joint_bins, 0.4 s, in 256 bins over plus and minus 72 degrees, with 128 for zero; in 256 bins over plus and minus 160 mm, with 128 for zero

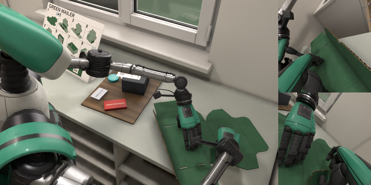R joints 80 47 -80 74 104 -34 -34, 664 -172 824, 18 18 -97, 68 69 26, 28, tips 16 17 106, 16 77 107, 6 43 74, -10 40 66, -21 39 60. L joints 82 8 -78 50 106 -66 -73, 582 -61 795, 7 -5 -100, 22 98 -3, 96, tips 15 12 123, 21 -106 124, 4 -106 125, -13 -107 122, -28 -104 102. Torso joints 199. Base. Camera 136 -596 1618, 31 68 -66, 91 -41 1

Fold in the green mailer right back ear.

124 120 127 122 125 133 128 73 128 128 128 128 128 128 128 128 128 128 128 128 128 128 128 128 128 128 128 128 128 128 233 128 128 128 128 128 128 128 128 128 128 128 128 128 128 128 128 128 128 128
